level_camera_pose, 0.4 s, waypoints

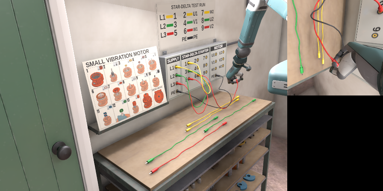R 554 466 1436, 54 76 36, -83 43 35, 1, tips 17 35 106, 18 56 108, 7 45 63. Camera 1472, -3 33 94, 100 9 0
R639616609554576536417543535001t500500500i500500500m500500500

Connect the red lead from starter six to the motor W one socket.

R636613614553570549420560501000t501507497i502492496m500499501
